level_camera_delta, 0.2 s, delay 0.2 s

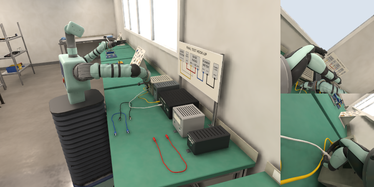R 22 666 1507, 19 98 2, -12 0 99, 0, tips 16 30 90, 15 48 91, 5 38 53. L -196 242 1670, 44 -18 -88, -90 -3 -44, 81, tips 13 10 103, 18 -89 104, 3 -89 105. Base. Camera 1553, -3 42 91, 100 7 0

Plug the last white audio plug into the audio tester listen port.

R505501500500500500499t501516490i504484489m500500500 L501500500500500500500 B500500500
